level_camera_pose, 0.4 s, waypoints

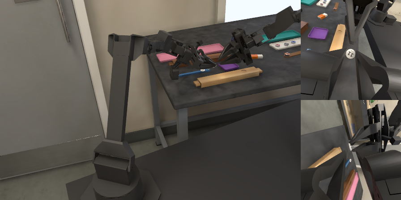R 228 505 985, -89 42 -16, -41 -91 -9, 20. L 190 513 974, 83 54 14, 15 2 -99, 19. Camera 626, -5 56 83, 100 9 0
R557626496411542484459409491020 L548628494583554514515502401019

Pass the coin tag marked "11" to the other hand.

R555628495410542486459409492020 L548628494583554514515502401016
